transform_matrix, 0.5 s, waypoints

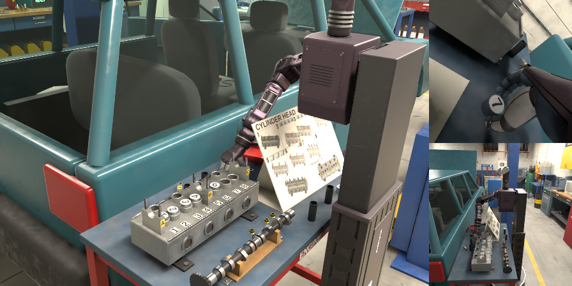R 358 45 827, 0 0 -100, 25 97 0, 42, tips 13 12 104, 20 67 105, 5 67 106, -8 33 56, -18 33 50. Base. Camera -437 1103 1559, 58 -70 -41, -76 -65 2
matrix: -0.968 0.250 -0.002 0.358 0.250 0.968 0.002 0.045 0.002 0.002 -1.000 0.827; gripper: 0.042; thumb: 0.013 0.012 0.104; index: 0.020 0.067 0.105; middle: 0.005 0.067 0.106; ring: -0.008 0.033 0.056; little: -0.018 0.033 0.050
base: 0.000 0.000 0.000

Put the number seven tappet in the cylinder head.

matrix: -0.968 0.251 -0.001 0.358 0.251 0.968 0.002 0.044 0.001 0.001 -1.000 0.826; gripper: 0.032; thumb: 0.013 0.017 0.104; index: 0.020 0.062 0.105; middle: 0.005 0.062 0.106
